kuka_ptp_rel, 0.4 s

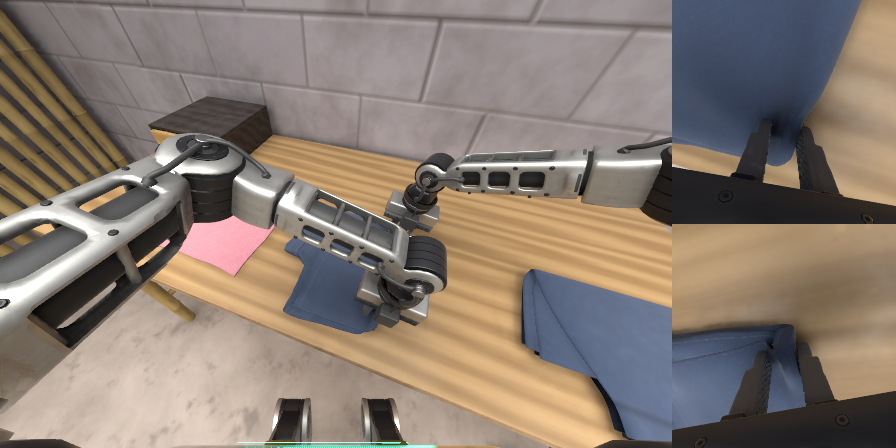R joints 87 37 -111 87 -88 57 -111, 491 -157 818, 6 16 -99, -33 -93 -17, 26. L joints 83 -9 -110 95 -100 82 -92, 287 -78 818, 6 16 -99, -33 -93 -17, 25. Torso joints 406. Base. Head 0 48. Camera 118 0 1277, 67 0 -74, 0 -100 0

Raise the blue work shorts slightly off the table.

R: PTP_REL {A1 -0.78, A2 0.48, A3 0.95, A4 -0.12, A5 0.53, A6 -1.72, A7 -1.05}
R: GRIP(12.5)
L: PTP_REL {A1 0.52, A2 -0.54, A3 -0.60, A4 -0.21, A5 0.45, A6 1.44, A7 0.19}
L: GRIP(11.2)
